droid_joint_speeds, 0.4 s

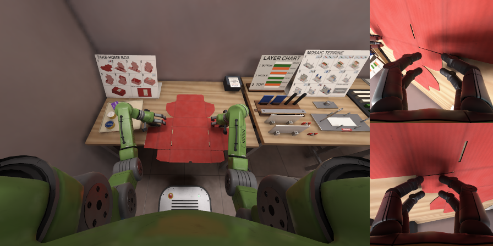R joints 8 -17 54 70 45 -105 -61, 547 -216 25, 35 15 -93, 1 99 16, 29, tips 19 -23 147, 18 23 147, -18 23 147, -18 -23 147. L joints 15 3 29 71 84 -123 -60, 549 156 34, 20 -62 -76, 17 78 -60, 38, tips 18 27 146, 18 -28 147, -18 -28 147, -18 28 147. Torso joints 693. Base. Head 0 57. Camera 101 0 726, 54 0 -84, 0 -100 0

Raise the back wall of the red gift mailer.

[-0.07, -0.13, 0.11, 0.13, 0.00, -0.06, 0.10, 0.77, 0.000, 0.000, 0.000, 0.000, 0.000, 0.000, 0.000, 0.000, 0.000, 0.000, 0.000, 0.000, 0.04, -0.01, 0.09, 0.00, 0.10, -0.13, 0.10, 0.62, 0.002, 0.003, -0.002, 0.000, 0.000, 0.000, 0.000, 0.000, 0.000, 0.000, 0.000, 0.000, 0.000, 0.000, 0.000, 0.000, 0.00, 0.00]
